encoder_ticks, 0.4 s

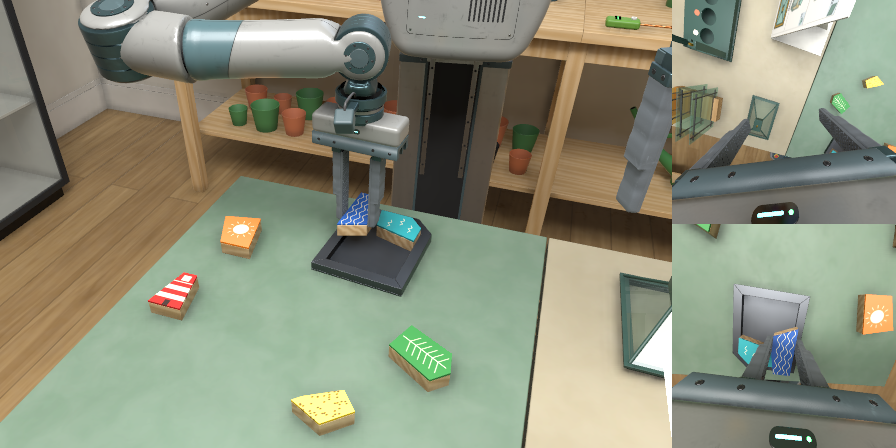R joints 76 35 -87 130 -103 93 107, 442 -124 58, 0 0 -100, -23 -97 0, 40. L joints 102 35 -86 85 -81 102 -113, 669 227 285, 0 0 -100, 29 -96 0, 128. Torso joints 680. Camera 1161 -12 564, -79 -16 -59, -20 98 0
2909,2451,1057,3523,880,3111,3263,40,3208,2448,1067,3010,1123,3205,767,128,680

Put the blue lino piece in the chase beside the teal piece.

2898,2446,1050,3516,865,3106,3262,32,3208,2448,1067,3010,1123,3205,767,128,680
